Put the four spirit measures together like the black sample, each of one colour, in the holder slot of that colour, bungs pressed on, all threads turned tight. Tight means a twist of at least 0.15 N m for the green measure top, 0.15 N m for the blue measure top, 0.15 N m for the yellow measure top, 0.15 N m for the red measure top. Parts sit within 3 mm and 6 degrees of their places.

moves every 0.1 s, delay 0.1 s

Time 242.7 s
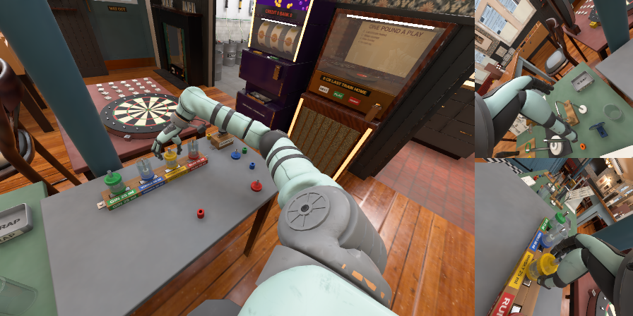C541 R453607366500600500418500443047t513509605i517569606m503569606e537575349 L380559257500600500579500439081t513510603i518411604m503410605e392531170 E448537

R500498498500472500500
R500498499501490500500
hold
hold
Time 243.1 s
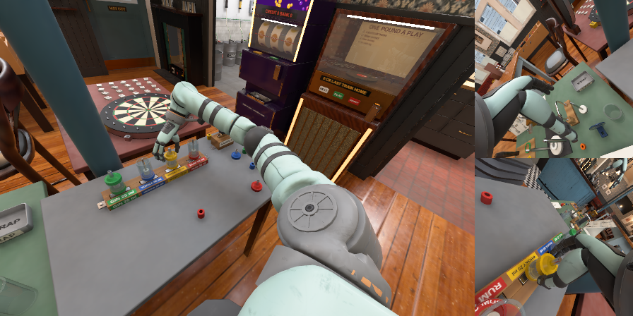C541 R453607366499600500443499418047t513509605i517569606m503569606e526573348 L381559257500600500579500439081t513510603i518411604m503410605e392531170 E448537

hold
hold
R501498498500501499500t500505500i500495500m500495500
R502498498
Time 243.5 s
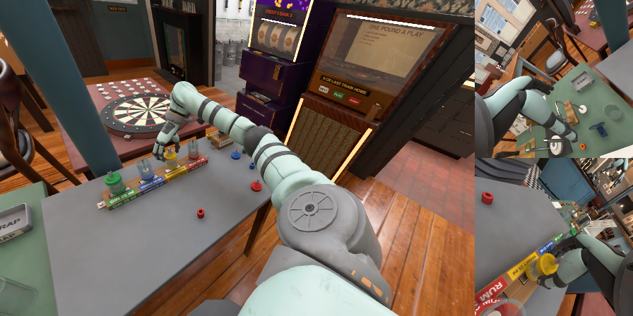C541 R453607366500600500442500418047t513509605i517569606m503569606e525573348 L381559257500600500579500439081t513510603i518411604m503410605e392531170 E448537

R502499499500501500500t500505500i500495500m500495500
R501499499500502500500t500505500i500494500m500494500
R501499499500502500500t500499500i500495500m500494500
R501499499500502500500i500499500m500494500
